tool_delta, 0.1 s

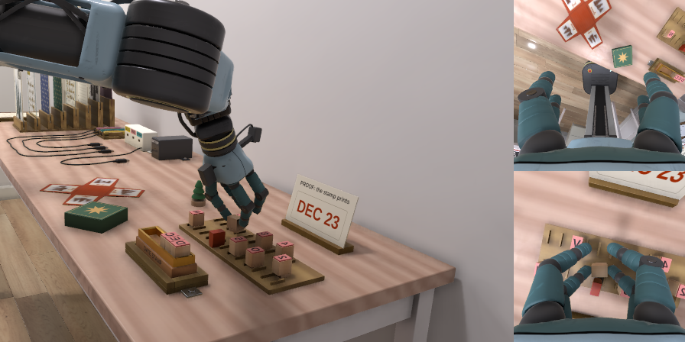R -10 284 859, 30 90 32, 74 0 -67, 19, tips 19 -18 131, 19 18 131, -19 19 132, -19 -19 131. L -359 20 1000, 0 100 0, 85 0 -53, 112, tips 19 66 131, 19 -66 131, -19 -66 131, -19 66 131. Camera 348, 1 24 97, 100 -6 0

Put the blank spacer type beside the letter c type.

R490495465511500478501i500500500m500499500r500502500 L500500500500500500500
